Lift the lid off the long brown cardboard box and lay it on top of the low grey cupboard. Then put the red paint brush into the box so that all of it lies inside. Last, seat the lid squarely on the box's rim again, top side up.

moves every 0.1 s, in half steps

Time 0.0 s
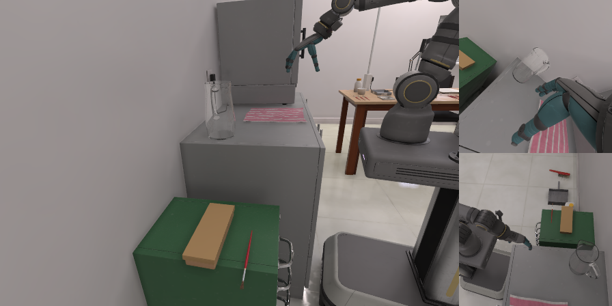C523 R565518463500600500407500538080t513490603i518589604m503590605e661472422

R498500501
R498504501
R498516501e500516500
R498532501e500534500
R500550503e500550500
R500562503e500554500
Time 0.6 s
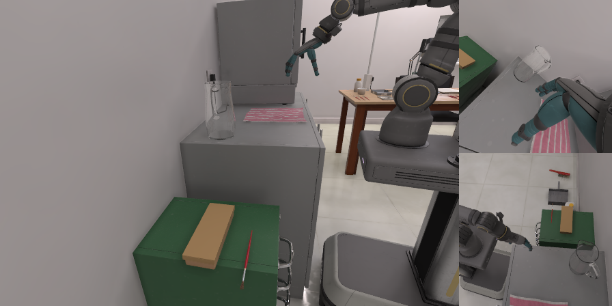C523 R565523463500600500407500538080t513490603i518589604m503590605e661476422

R500564503e500554500
R498560501e500554500
R498556501e500554500
R498554501e500554500
R500554500e500554500
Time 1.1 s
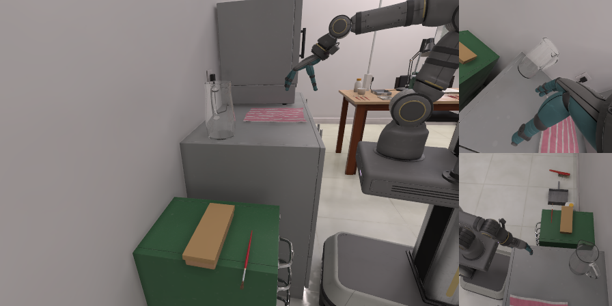C523 R565536463500600500408500538080t513490603i518589604m503590605e661488422

R500552500e500554500
R498550501e500554500
R498542501e500554500
R500528503e500542500
hold
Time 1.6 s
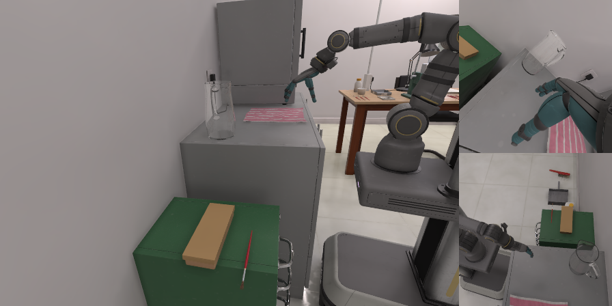C523 R565545463500600500407500538080t513490603i518589604m503590605e661499422

hold
hold
R497502500
R487506490
R474514475
R454524455
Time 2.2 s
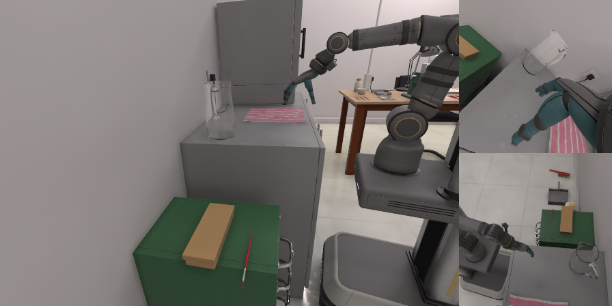C523 R563546461500600500408500538080t513490603i518589604m503590605e660499423

R436534436498498501500
R422540422497496503500
R415546414494496502500
R412548409493494503500
R412548409491494505500
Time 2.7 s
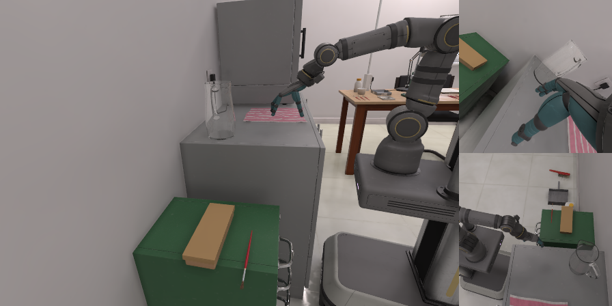C523 R548555445499600498407500536080t513490603i518589604m503590605e650497426

R410548408489494506500
R409548409489494506500
R409548409489492506500
R409548409489492506500
R410548408491492508500
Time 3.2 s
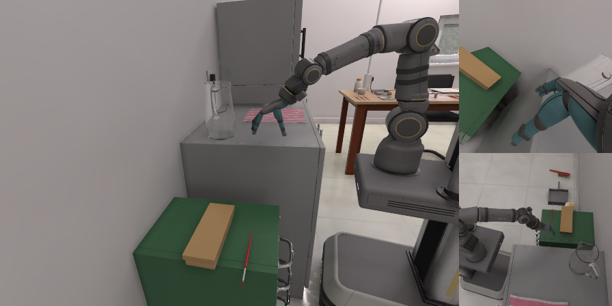C523 R529565426496600491405499532080t513490603i518589604m503590605e632498433

R410548408491492508500
R412548409491492508500
R410548411489492506500
R410548411491494505500
R410550411492494506500
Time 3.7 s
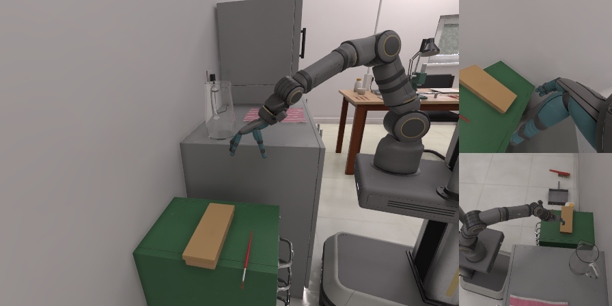C523 R510575406494598484404498527080t513490603i518589604m503590605e610506435

R411552412494496505500
R412558414
R415566417497498503500
R420574420
R428582430
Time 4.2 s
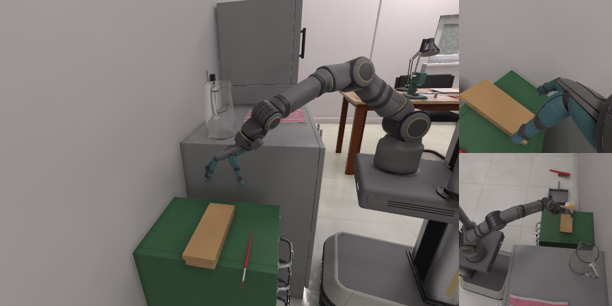C523 R492587388493598480403498524080t513490603i518589604m503590605e591524426

R438584439
R454574455
R468558470
R482534487
R491516495
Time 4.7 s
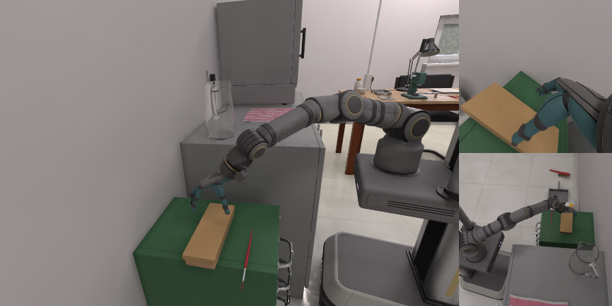C523 R483601378492598480403497524080t513490603i518589604m503590605e583544416

R497504500
hold
hold
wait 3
R500496503
hold
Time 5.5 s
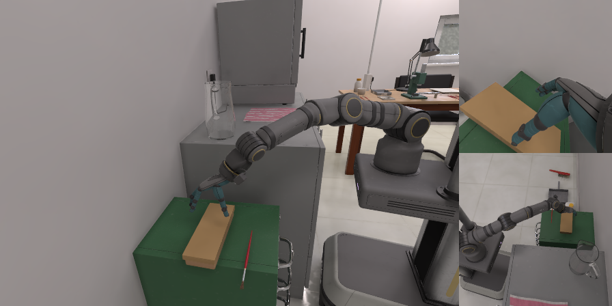C523 R482602378492598480403497524080t513490603i518589604m503590605e583545416

hold
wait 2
Rt500497499i500504498m500501499
Rt500490495i500511494m500507496
Rt499485491i500517489m500515491
Rt500484489i500518488m500516490
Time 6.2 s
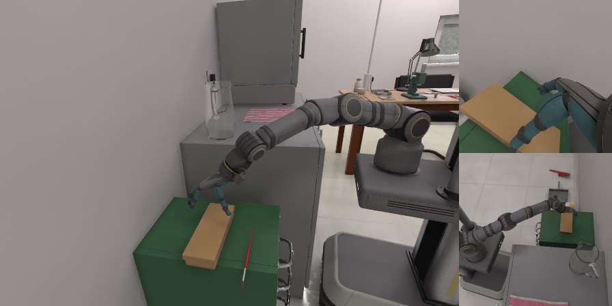C523 R482602378492598480403497524080t512480599i518597601m503597601e583545416

Rt500488490i500513490m500511492
Ri500508492m500508493
Ri500507493
hold
R501500502t500502502i500491506m500497503
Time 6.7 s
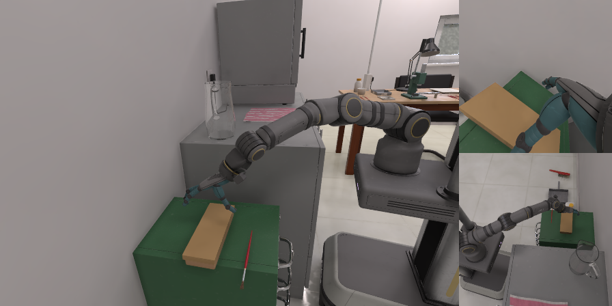C523 R482602378492598480403497524080t513469589i518611590m503610591e583545416

R501512502t500508507i500483512m500491508
R501526502501500502500t500511508m500488509
R501548502503500500500t500510507i500492505m500488508
R501564502i500497501m500494503
R500566503t500504502m500496502
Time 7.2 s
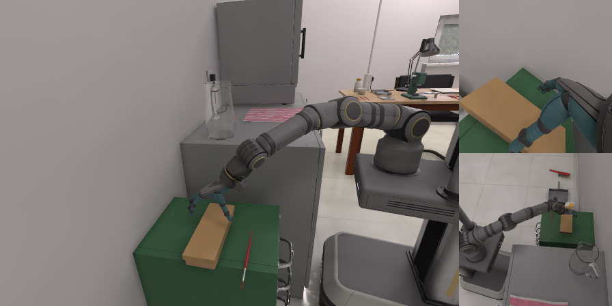C523 R482609378492598481403496524080t513480598i518595601m503597601e582547415

R500558503t500502501i500499500m500499500
R501544502t500495497i500498501m500498501
R501534502t500495497i500500501m500499501
Rt500503501
R501508502t500504502i500499500
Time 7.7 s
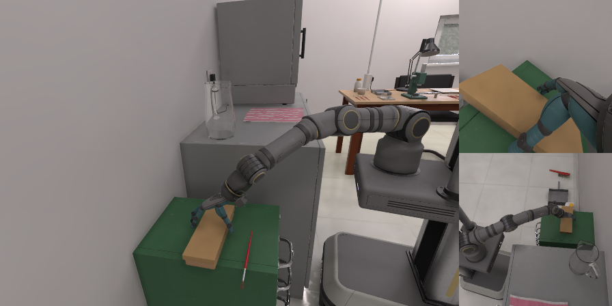C523 R482618378492598482403496524080t513479598i517595602m503595602e581553414

Rt500501500i500499499
Rt500502501i500500499
Rt500501500i500499500m500499500
hold
Rt497503501i501497501m500497501
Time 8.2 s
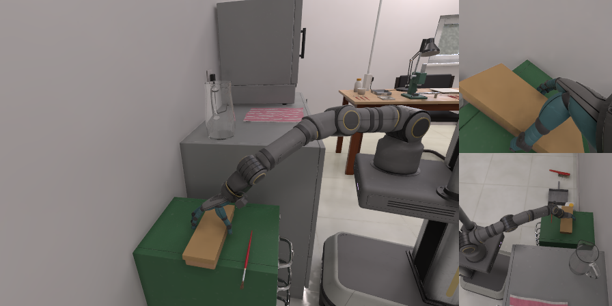C523 R482619378492598482403496524080t512484600i517592602m503594603e581553414

Rt495504501
Rt494504501i501497501m499497501
Rt496504501m499497501
Rt498504501i501497501
Rt499504501m500497500
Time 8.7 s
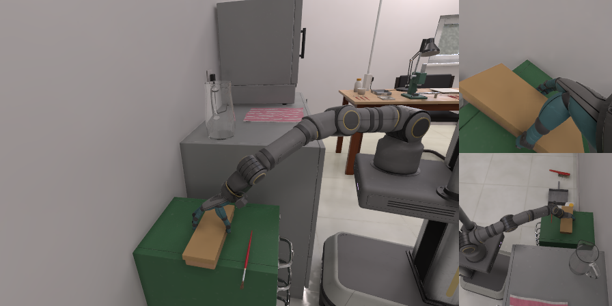C523 R482619378492598482403496524080t506490601i519588603m502589604e581553414

Rt499504501i500497501m500497500
Rt498504501
Rm500497500
Rt499504501m501497500
hold
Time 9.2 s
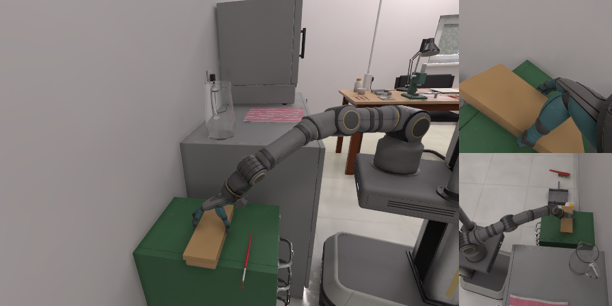C523 R482619378492598482403496524080t504492602i519587603m503588604e582553414

hold
Rt500502501m500498501
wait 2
R500498500
R500492500
R500484500
R500478500
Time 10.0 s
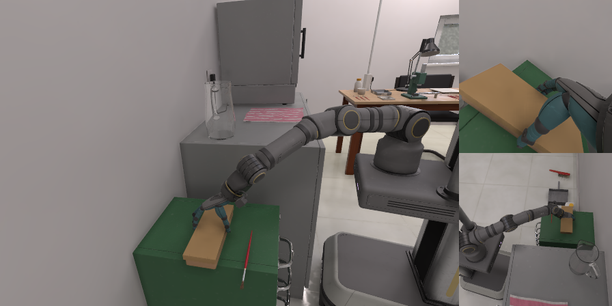C523 R482618378492598482403496524080t504491602i519587604m503588604e582552414

R500472503
R500462503
R501454502
R501450502
R501454502
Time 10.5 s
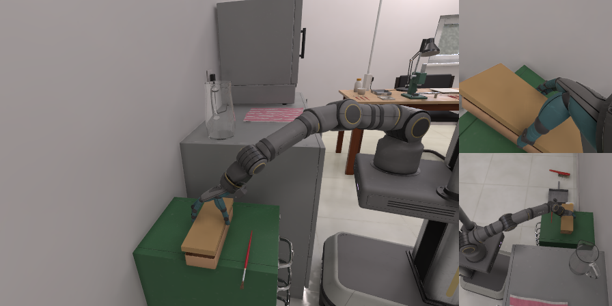C523 R482610378492598482403496524080t504491602i519587604m503588604e582548415

R500466503
hold
hold
hold
hold
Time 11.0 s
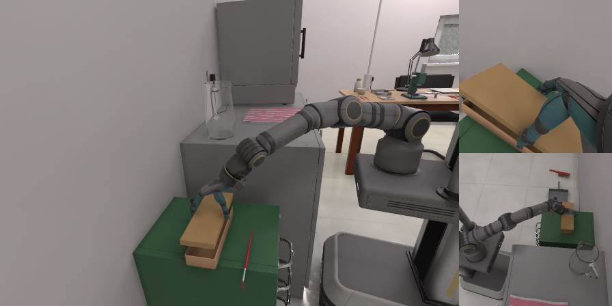C523 R482606378492598482403496524080t504491602i519587604m503588604e583546415

R508486509
R516470523
R528446544e518420542
R538426559e531402555
R548410572
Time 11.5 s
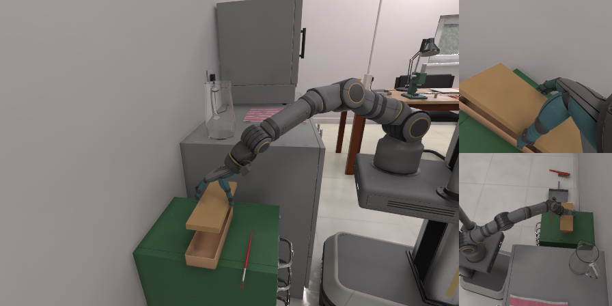C523 R487597385491598481403496524080t504491602i519587604m503588604e585535421

R553402578502500499500
R555398581
R557398583
R560404588500502497500
R563412593
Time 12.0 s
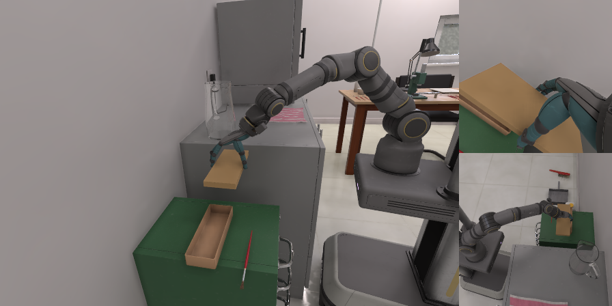C523 R498577402491598482403496525080t504491602i519587604m503588604e598515432

R566428601502502496500
R571442607
R575458612
R577472615
R579484616
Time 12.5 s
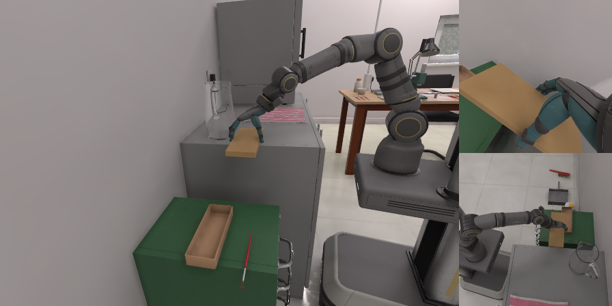C523 R513567425492598483403497525080t504491602i519587604m503588604e616503440

R578492619500502497500
R578496619
R577496618
R577496618
R577496618
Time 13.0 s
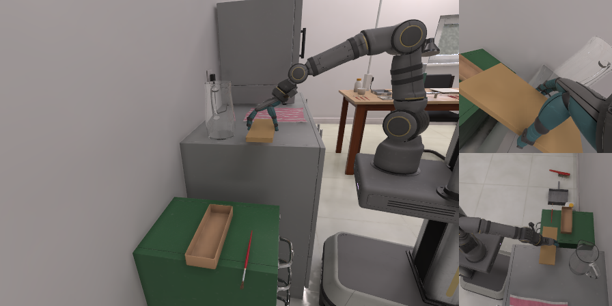C523 R530566449493598483404498527080t504491602i519587604m503588604e631498439

R580496618
R579498616
R575504612
R567514602
R550528575
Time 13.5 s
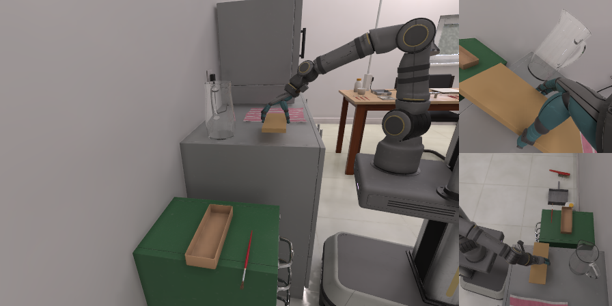C523 R545567472493598483404498527080t504491602i519587604m503588604e637497436

R529536546
R514530520
R505518509
hold
hold
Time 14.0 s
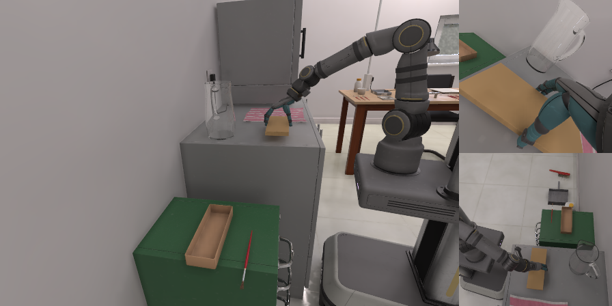C523 R548572476493598483404498526080t504491602i519587604m503588604e636497438

hold
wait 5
R498512501
R498524501
R500534500
R500534500
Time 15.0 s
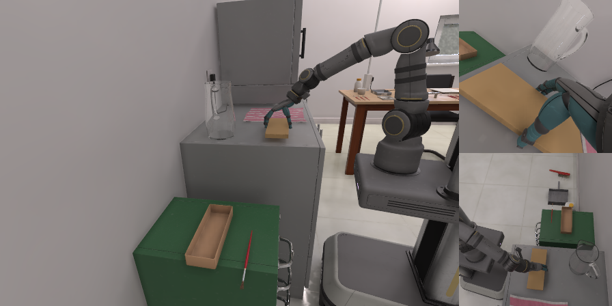C523 R548575476493598483404498526080t504491602i519587604m503588604e636498440

R500528500
R500522500
hold
hold
R498502501
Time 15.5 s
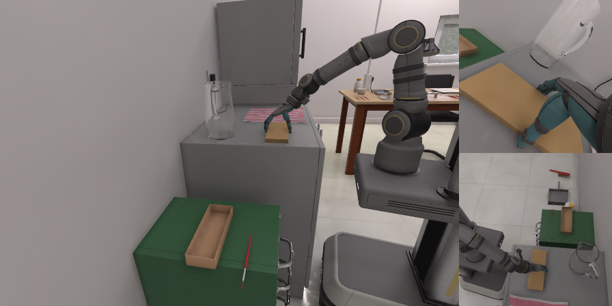C523 R548579476493598483404498526080t504490602i519587604m503587604e635498442

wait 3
Rt500502500i500499500m500499500
Rt500501500i500501500m500500501
Rt500499500m500501500
R500500500t500498500i500502500m500502500
R500492500t500498500i500502500m500503500
R500482500t500498500i500503500m500503500
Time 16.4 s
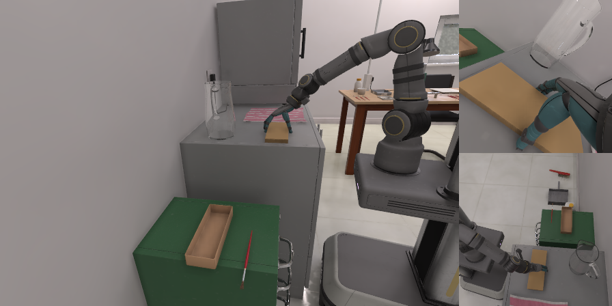C523 R548579476493598483404498526080t504488602i519590603m503590605e635498442

R500464503t503495498i499507497m500507497
R500450503t506495498i499505497
R498446501t506497499i499502498m500503498
R500452500t505500500i500501499
R500468500m500499501
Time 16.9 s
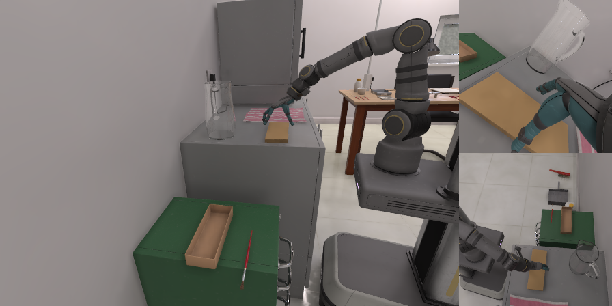C523 R548570476493598483404498526080t511483600i518592603m503595602e637497438

hold
Rt501501500i500503498
hold
hold
Rm500499500
Rt500501501i498502499m500485500
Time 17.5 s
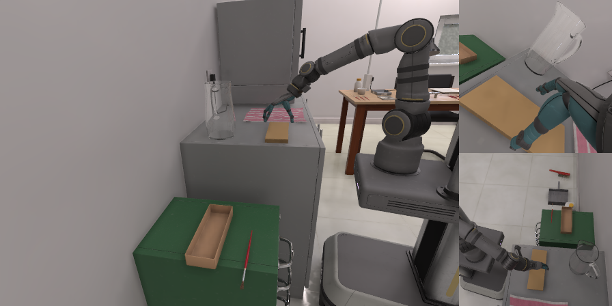C523 R548568476493598483404498526080t513485601i518592603m503594603e637497437

Rt500502502i497500500m501460491
Rt500504502i496498500m501449473
Rt500504502m502460462
Ri498498500
Rm501495485
